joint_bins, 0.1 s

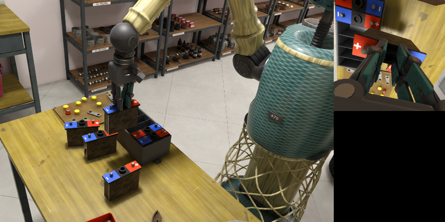R joints 160 13 -6 110 -14 -49 98, 667 -358 243, 1 0 -100, 99 -15 1, 19. Torso joints 546. Base. Camera 1235 328 835, -63 -53 -57, -70 71 11

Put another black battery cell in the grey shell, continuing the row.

136 128 125 139 127 131 126 0 128 128 128 128
